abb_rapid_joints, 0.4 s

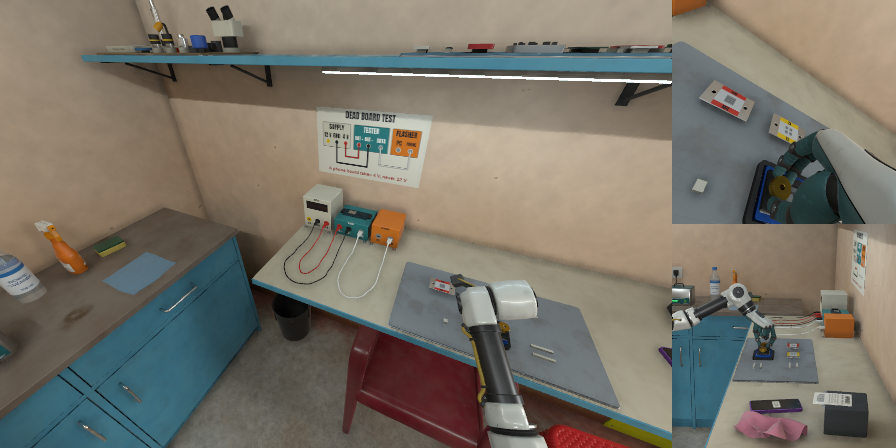R joints 20 16 95 -4 -82 32, 524 -375 50, 0 1 -100, 84 -55 -1, 18, tips 15 30 124, 24 64 125, 6 63 125, -10 41 57, -21 41 51. Torso joints 412. Base. Camera 84 -1 653, 82 3 -56, 4 -100 0
MoveAbsJ [19.5,15.6,94.6,-3.6,-82.2,32.0], vmax, fine, tool0;
g_MoveTo 18.3;
Set_thumb [15.2,30.1,124.1];
Set_index [23.7,63.6,124.7];
Set_middle [6.0,63.3,125.4];
Set_ring [-10.0,40.6,57.0];
Set_little [-21.5,40.7,51.5];
Set_torso [412.1];
Set_base [0.0,0.0,0.0];

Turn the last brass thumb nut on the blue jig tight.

MoveAbsJ [31.8,5.5,74.1,-32.0,-97.9,74.8], vmax, fine, tool0;
g_MoveTo 3.6;
Set_thumb [17.0,42.7,119.9];
Set_index [22.8,58.2,123.1];
Set_middle [5.8,54.4,121.5];
Set_ring [-10.0,42.6,56.0];
Set_little [-21.5,41.7,50.5];
